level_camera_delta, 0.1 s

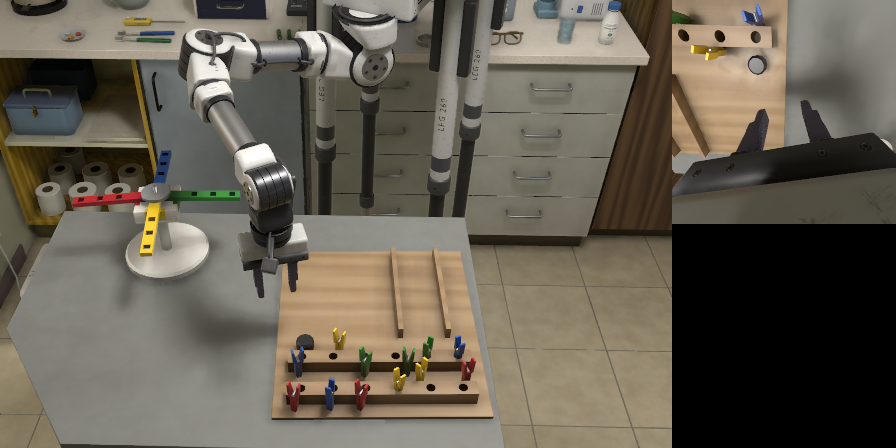R -105 910 907, 0 100 1, -97 1 -25, 46. Base. Camera 1030, 0 64 76, 100 0 0

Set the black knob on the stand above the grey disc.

R533525471499498500500 B500500500
